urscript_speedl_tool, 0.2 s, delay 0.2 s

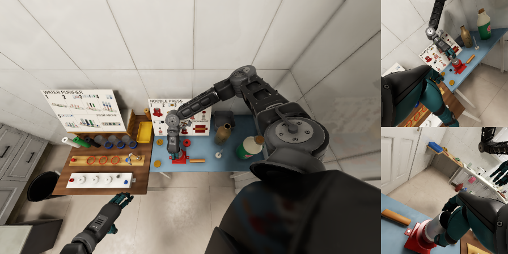R -80 736 217, 0 100 0, -11 0 -99, 60, tips 15 9 125, 24 85 126, 7 84 126, -10 40 66. L -269 606 -77, -1 100 0, -28 0 -96, 96, tips 15 12 123, 21 -106 124, 4 -106 125, -13 -107 122. Base. Head -60 63. Camera 918, 0 89 45, 100 0 0

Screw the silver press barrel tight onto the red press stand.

speedl(in_tool([0.000, 0.000, 0.000, 0.00, 0.03, -2.03]), a=5) # right
rq_move(95) # right
set_thumb([0.000, 0.000, 0.000]) # right
set_index([0.000, 0.000, 0.000]) # right
set_middle([0.000, 0.000, 0.000]) # right
set_ring([0.000, 0.000, 0.000]) # right
speedl(in_tool([0.000, 0.000, 0.000, 0.00, 0.00, 0.00]), a=5) # left
rq_move(0) # left
set_thumb([0.000, 0.000, 0.000]) # left
set_index([0.000, 0.000, 0.000]) # left
set_middle([0.000, 0.000, 0.000]) # left
set_ring([0.000, 0.000, 0.000]) # left
set_base([0.000, 0.000, 0.00])
set_head([0.00, 0.00])
